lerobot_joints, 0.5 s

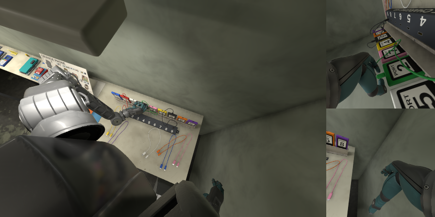R joints -54 12 4 142 5 -51 9, 251 -266 257, -1 0 -100, 100 0 -1, 96, tips 15 -12 123, 21 106 124, 4 106 125, -13 107 122. L joints -21 62 -63 95 82 72 -108, 257 388 169, 81 54 -25, -57 81 -10, 12, tips 17 -28 106, 18 -66 108, 6 -43 74, -10 -41 66. Torso joints 696. Base. Camera 191 42 971, 19 25 -95, 80 -59 0
{"right_j1.pos": -54.3, "right_j2.pos": 12.4, "right_j3.pos": 3.9, "right_j4.pos": 142.0, "right_j5.pos": 4.8, "right_j6.pos": -51.5, "right_j7.pos": 9.3, "right_grip.pos": 100, "right_thumb_x.pos": 14.9, "right_thumb_y.pos": -12.0, "right_thumb_z.pos": 123.1, "right_index_x.pos": 21.1, "right_index_y.pos": 105.6, "right_index_z.pos": 124.2, "right_middle_x.pos": 3.9, "right_middle_y.pos": 106.3, "right_middle_z.pos": 125.3, "right_ring_x.pos": -12.5, "right_ring_y.pos": 106.7, "right_ring_z.pos": 121.6, "left_j1.pos": -20.8, "left_j2.pos": 61.6, "left_j3.pos": -62.9, "left_j4.pos": 95.0, "left_j5.pos": 82.1, "left_j6.pos": 71.9, "left_j7.pos": -107.8, "left_grip.pos": 12, "left_thumb_x.pos": 17.4, "left_thumb_y.pos": -28.0, "left_thumb_z.pos": 106.0, "left_index_x.pos": 17.6, "left_index_y.pos": -65.8, "left_index_z.pos": 108.3, "left_middle_x.pos": 6.1, "left_middle_y.pos": -43.3, "left_middle_z.pos": 74.1, "left_ring_x.pos": -10.0, "left_ring_y.pos": -40.6, "left_ring_z.pos": 65.6, "t1.pos": 695.8, "forward.pos": 0.0, "left.pos": 0.0, "turn_left.pos": 0.0}

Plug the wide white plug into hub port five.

{"right_j1.pos": -54.3, "right_j2.pos": 12.5, "right_j3.pos": 3.9, "right_j4.pos": 141.9, "right_j5.pos": 4.8, "right_j6.pos": -51.4, "right_j7.pos": 9.3, "right_grip.pos": 100, "right_thumb_x.pos": 14.9, "right_thumb_y.pos": -12.0, "right_thumb_z.pos": 123.1, "right_index_x.pos": 21.1, "right_index_y.pos": 105.6, "right_index_z.pos": 124.2, "right_middle_x.pos": 3.9, "right_middle_y.pos": 106.3, "right_middle_z.pos": 125.3, "right_ring_x.pos": -12.6, "right_ring_y.pos": 106.7, "right_ring_z.pos": 121.6, "left_j1.pos": -20.6, "left_j2.pos": 67.9, "left_j3.pos": -66.6, "left_j4.pos": 97.0, "left_j5.pos": 72.2, "left_j6.pos": 67.1, "left_j7.pos": -101.6, "left_grip.pos": 15, "left_thumb_x.pos": 17.4, "left_thumb_y.pos": -26.0, "left_thumb_z.pos": 106.0, "left_index_x.pos": 17.6, "left_index_y.pos": -67.8, "left_index_z.pos": 107.3, "left_middle_x.pos": 6.1, "left_middle_y.pos": -43.4, "left_middle_z.pos": 74.3, "left_ring_x.pos": -10.0, "left_ring_y.pos": -40.6, "left_ring_z.pos": 65.1, "t1.pos": 695.9, "forward.pos": 0.0, "left.pos": 0.0, "turn_left.pos": 0.0}
